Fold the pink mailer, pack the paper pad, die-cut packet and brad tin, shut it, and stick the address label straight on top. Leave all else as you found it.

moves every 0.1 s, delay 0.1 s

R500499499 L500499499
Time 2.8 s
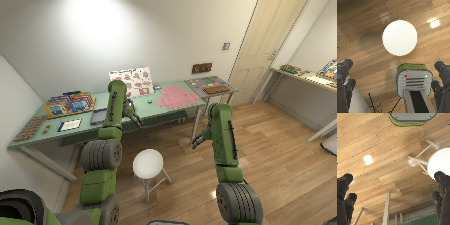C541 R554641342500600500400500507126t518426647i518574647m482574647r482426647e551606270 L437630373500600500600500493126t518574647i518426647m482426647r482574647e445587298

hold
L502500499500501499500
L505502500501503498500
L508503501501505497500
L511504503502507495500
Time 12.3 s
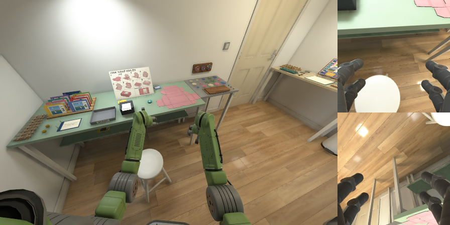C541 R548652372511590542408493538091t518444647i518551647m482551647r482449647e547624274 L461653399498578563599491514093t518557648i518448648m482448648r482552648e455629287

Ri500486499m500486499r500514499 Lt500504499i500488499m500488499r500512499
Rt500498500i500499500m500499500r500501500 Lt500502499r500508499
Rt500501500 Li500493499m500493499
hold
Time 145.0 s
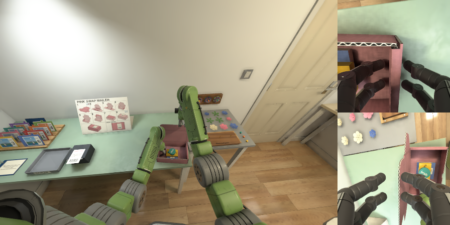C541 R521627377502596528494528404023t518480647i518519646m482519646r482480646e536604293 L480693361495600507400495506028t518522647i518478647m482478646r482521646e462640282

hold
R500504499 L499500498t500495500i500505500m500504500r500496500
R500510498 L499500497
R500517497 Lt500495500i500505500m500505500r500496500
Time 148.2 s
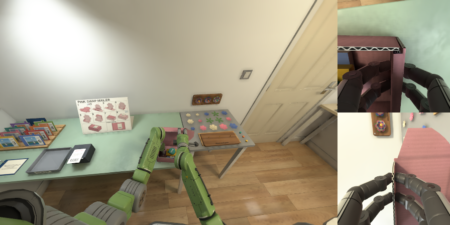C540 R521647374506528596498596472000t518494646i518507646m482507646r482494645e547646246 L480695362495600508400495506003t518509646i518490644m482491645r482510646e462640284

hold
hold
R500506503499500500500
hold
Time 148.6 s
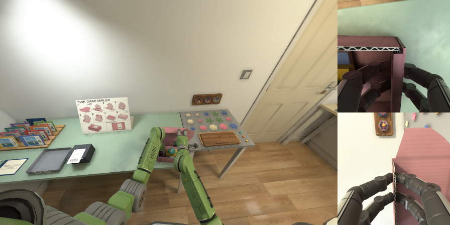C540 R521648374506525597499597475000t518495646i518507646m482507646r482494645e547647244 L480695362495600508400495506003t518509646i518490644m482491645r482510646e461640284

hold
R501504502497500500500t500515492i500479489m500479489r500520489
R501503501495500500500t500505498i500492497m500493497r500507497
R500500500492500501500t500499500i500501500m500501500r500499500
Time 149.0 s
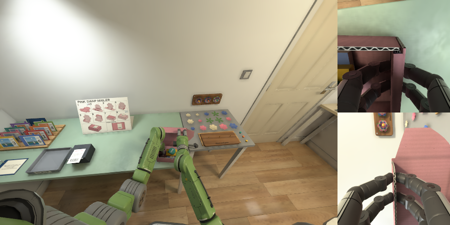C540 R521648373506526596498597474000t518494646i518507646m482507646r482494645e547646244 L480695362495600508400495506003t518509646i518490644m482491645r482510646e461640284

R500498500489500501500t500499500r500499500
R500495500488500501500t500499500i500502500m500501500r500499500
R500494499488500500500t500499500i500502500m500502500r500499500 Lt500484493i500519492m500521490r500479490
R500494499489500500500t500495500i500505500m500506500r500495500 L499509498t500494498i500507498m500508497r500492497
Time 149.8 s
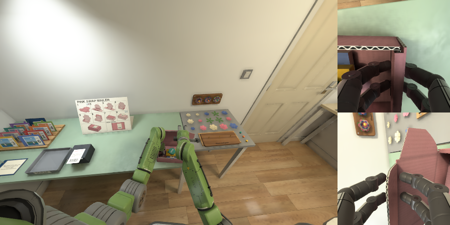C541 R521645370505552585497586448021t518481646i518518647m482519646r482481646e544642250 L480695361495600507400495506006t518512647i518490644m482489646r482512646e461640283

R500487487495500500500r500500501 L499499498t500506499i500493501m500494500r500506499
R504483481492499502500 Lt500509500i500487503m500491501r500509500
R511483479487498505500 L500497498t500507500i500485503m500493501r500507500
R524490482481496509500 L500493498501500500500i500485503r500504501
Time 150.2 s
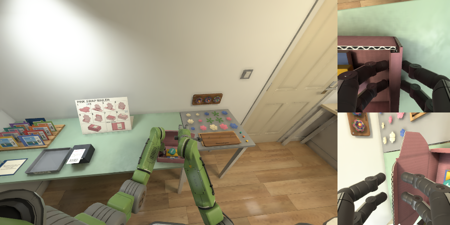C541 R522639364503560580495580440023t518480647i518520647m482520646r482480647e544640251 L480694361495600507400495506020t518519646i518483645m482482646r482518646e462640282

R535499487477494513500 L500487499502500500500i500488502
R542506492474492516500 L500475499504500500500i500501500
R543509498473492517500 L500464499506501499500i500507500
R537510509472493516500 L496460498506507499500
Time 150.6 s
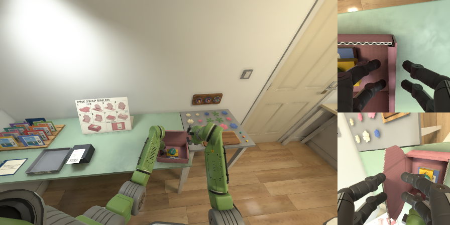C541 R536640359482582554489553416023t518480647i518520647m482520646r482481647e548633259 L480686360496599512400495506033t518521646i518472647m482480646r482521647e461640281

R528512521471493514500 L490460499505513498500t500499500i500502500r500499500
R517512530473494511500 L483468499504520498500t501500500i500502499m500501500
R509514534476495509500e517454563 L478476500503526498500t500496499i500507498m500507498r500493498e494499499
R503513529482497506500e508474534 L475479500503530498500t500499500i500502500m500501500r500498500e487496499
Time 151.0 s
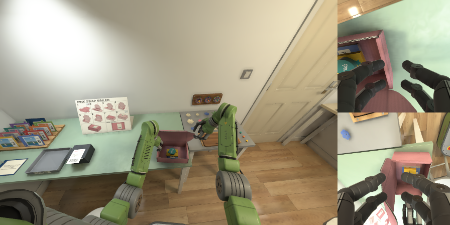C541 R546645368461591516491513401023t518480647i518520647m482520646r482481647e557618284 L475671360502598520404496529027t519521646i518478646m482480646r482520647e458639278

R500510521489498503500e506474535 L474478500504533497500t500495499i500507498m500506498r500493498e492496500
R498506510495499501500 L474478498505534498500t500501501i500499501m500497501r500503501
R498502502 L476478499506533498500
L482479506504533497500
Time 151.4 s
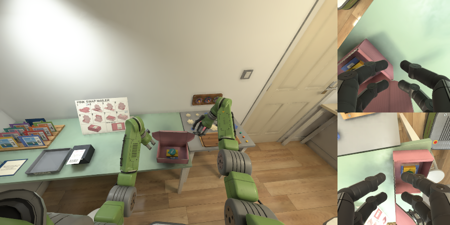C541 R547650375456590501494498400023t518480647i518520647m482520646r482481647e561607299 L465663360516596522428496570020t518518646i518482646m482483646r482517646e453638277

L491480514502533495500
L499482522500533494500
L505483527498533493500
L509485530498531492500
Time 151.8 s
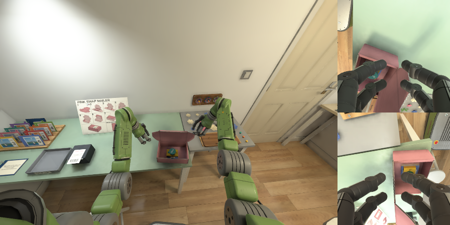C541 R547650376456590502494499400023t518480647i518520647m482520646r482481647e560607300 L462655368532594512469499595023t518520647i518480647m482481646r482519647e448630288

L511487529499527492500
L510491524500519494500
L509495517501511496500
L506498509
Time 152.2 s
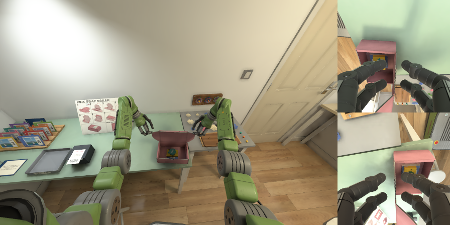C541 R546650375456590502494499400023t518480647i518520647m482520646r482481647e560607299 L467650378543590496504503600023t518520647i518480647m482481646r482520647e446615305

L503499502501501500500
hold
hold
hold
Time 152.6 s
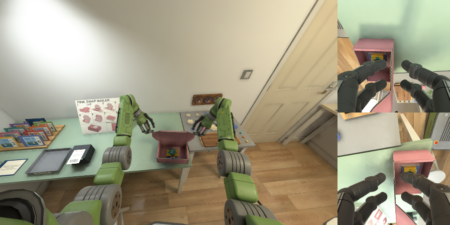C541 R546650375456590502494499400023t518480647i518520647m482520646r482481647e560607299 L468650380544590496506502600023t518520647i518480647m482481646r482520647e446613308

hold
hold
L499500498
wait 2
L500499498
hold
R499501498 L501501498
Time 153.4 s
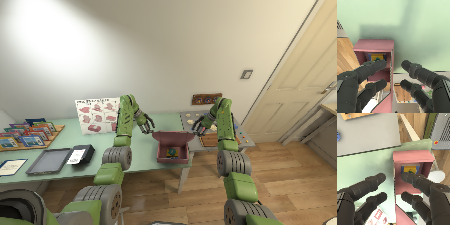C541 R546650375456590502494499400023t518480647i518520647m482520646r482481647e560607299 L468650380544590496506502600023t518520647i518480647m482481646r482520647e446614308

R498504498 L503504498
R496510498 L506509497
R493516498500499500500 L509516495501499500500
R490521498 L511521494
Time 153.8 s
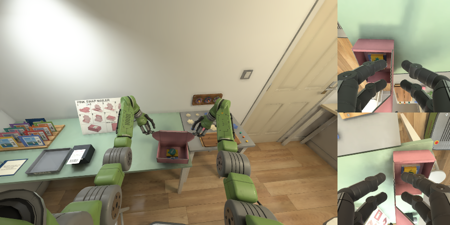C541 R546652375456590502494499400023t518480647i518520647m482520646r482481647e560609299 L469652380543590496506502600023t518520647i518480647m482481646r482520647e446615307

R489522498501499500500 L512521495
R491520498t500505500i500495500m500496500r500505500 L511519495t500495500i500505500m500504500r500495500
R493514498m500495500r500506500 L508515496501499500500
R496508498501500500500t500505500i500495500m500495500r500506500 L505509497t500494500i500505500m500505500r500494500
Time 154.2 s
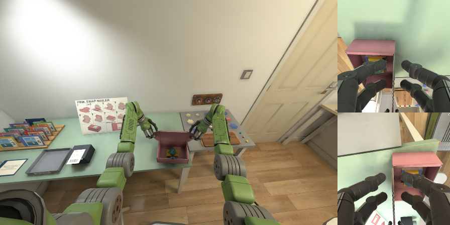C541 R541662375456590501495499400021t518481647i518519647m482519646r482482647e558613297 L474661378544590497505501600021t518518647i518481647m482481646r482519647e449621304

R498504498t500505500i500495500m500495500r500506500 Lt500494500i500506500m500505500r500494500
Rt500505500i500495500m500495500r500506500 L500500498t500494500i500505500m500505500r500494500
Rt500505500i500495500m500495500r500506500 Lt500494500i500506500m500505500r500494500
Rt500505500i500495500m500495500r500506500 Lt500494500i500506500m500505500r500494500
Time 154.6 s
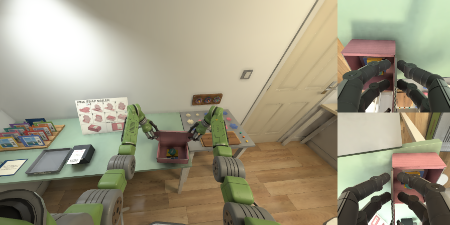C541 R540664375456590502495500400008t518488647i518512647m482513647r482489647e557615297 L475664378543590498505500600006t518511647i518488647m482487647r482511647e449623303

Rt500505500i500495500m500495500r500505499 Lt500500499i500506500m500505500r500494500
Rt500505500i500494500m500495500r500502499 Li500501499m500505500
Rt500503499i500495498m500496498r500506498 Lt500493497i500508496m500507497r500492496
R500499498500501500500t500509495i500486493m500487493r500515493 L500500498500499500500t500485494i500516492m500515492r500483491
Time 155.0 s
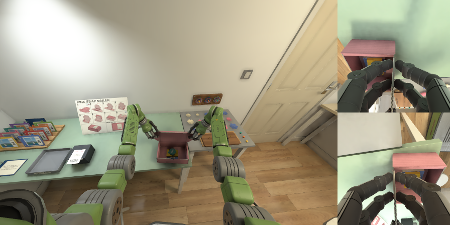C541 R540664375456590502495500400000t518493647i518509648m482509647r482493647e557615297 L475664378543590498504500600001t518509647i518492648m482491647r482508648e449623303

R500499497500505500500t500515491i500478487m500479488r500524487 L500499497500495500500t500480491i500524487m500523487r500475485
R499499496500511500500t500517490i500476485m500476486r500525485 L500499495500489500500i500525486m500523486
R499499493500517500500i500477486m500477487r500524486 L501499493500483500500t500483492
R498498491501521500500i500477487 L501499491501479500500m500523487
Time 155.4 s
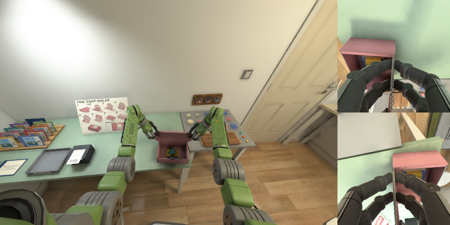C541 R540664374457590505487500401000t518494646i518507646m482508646r482495646e557617294 L475664377543590501496501600000t518505646i518492647m482492646r482506646e449625300

R497499490501523500500 L502499490501477500500
R496499490501524500500 L503499490501476499500
R496500491501525500500 L504499491501475499500
R495500492501525501500 L505500491501475499500
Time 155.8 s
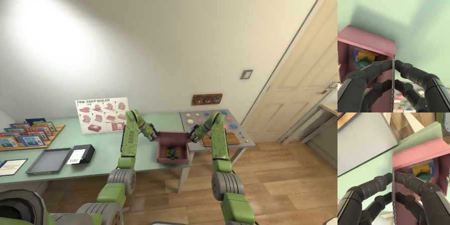C541 R539664371461590520456501410000t518494646i518507646m482508646r482495646e555626284 L476664374540590516464499593000t518506647i518493646m482492646r482505646e450633291

R494501492502524501500 L505500491502476499500
R493501492502524501500 L506501491503476499500
R493500491503524501500 L507501491503476498500
R493501492504524502500 L507501491504476497500
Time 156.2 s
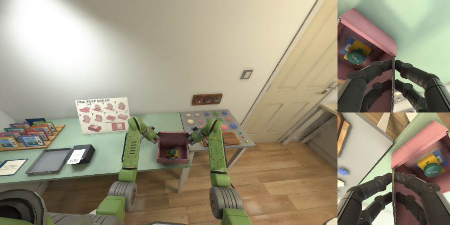C541 R538664369471589535427503432000t518494646i518507646m482508646r482495646e551632273 L477664371532589532433497574000t519506647i518493646m482492646r482505646e453639280

R492502492506524503500 L507501491506477497500
R492502492507523503500 L507502492507477497500
R492502492508522503500 L508502492508478496500
R492502493509522504500 L508503492509478495500
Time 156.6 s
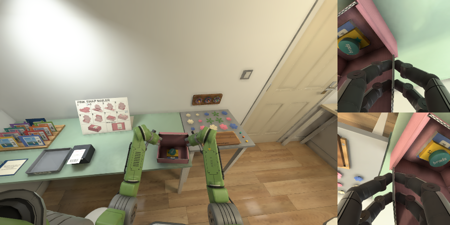C541 R535665366483585550408504462000t518494646i518507646m482508646r482495646e548638262 L479665369521585548411496546000t519506647i518493646m482492646r482505646e455644269

R491503493510522504500 L508504493510478495500
R491504494511522504500 L508504493511478495500
R491504494511521504500 L508504493511479495500
R492505493512519504500 L507506493512481495500
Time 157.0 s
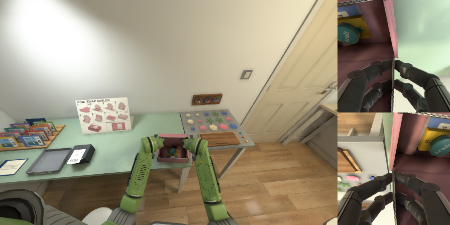C541 R533666364498576565400502495000t518494646i518507646m482508646r482495646e547642251 L482666366508576564401498514000t519505647i518493646m482492646r482506646e455647258

R494508492515515503500 L505508491515485496500
R496510490519509502500 L503511489519491497500
R498512488522503500500 L501514488523497498500
R500514487524499498500 L499516487524501500500
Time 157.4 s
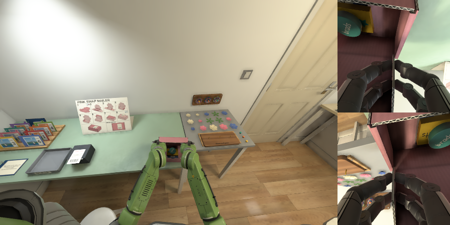C541 R531669361511561579401496517000t518494646i518507646m482508646r482495646e549646240 L484668363496561579400504492000t518505647i518493646m482492646r482505646e452649247

R501515488524497497500 L498517488524504502500
R501515490521495496500 L498516490522505502500
R500512493515496497500 L499514493516505502500
R499508496510497498500 L499510495510503502500
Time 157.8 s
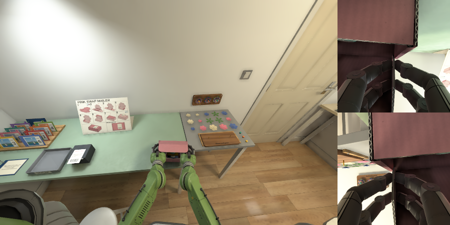C540 R531674358509531595401495511000t518494646i518507646m482508646r482495646e554648227 L483673360499532595400505497000t518506647i518493646m482492646r482505646e444650235

R499503498 L500505497505501501500
hold
hold
hold
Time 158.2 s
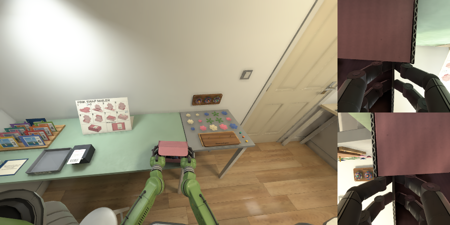C541 R531676356507522597400496508000t518494646i518507646m482507646r482494646e555649225 L483675359501523597400504500000t518505647i518493646m482492646r482506647e443650232

Rt500510495i500486493m500486493r500515493
R500500500t500502499i500497499m500497499r500503499
Rt500499500i500501500m500501500r500499500
Rt500499500i500501500m500502500
Rt500499500i500502500m500502500r500499500
Rt500498500i500502500m500502500r500499500
Rt500492500i500507500m500507500r500491499
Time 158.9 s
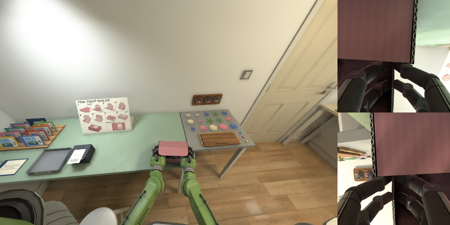C541 R531676356507523597400496508002t518491647i518509646m482510646r482491647e555649225 L483675359501523597400504500000t518505647i518493646m482492646r482506647e443650232

Rt501485499i500512500m500513500r500484498
Rt501479499i500517500m500517500r500481499
Rt501477499i500518500m500519500r500482500
Rt500488500i500515500r500487500
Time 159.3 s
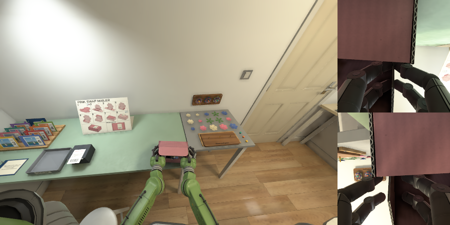C541 R531676356507523597400496508035t519472646i518523647m482524646r482475646e555649225 L483675359501523597400504500000t518505647i518493646m482492646r482505647e443650232

Rt500497501r500493501
Rm500503500
Rr500499500
hold
Li500524487m500524486
hold
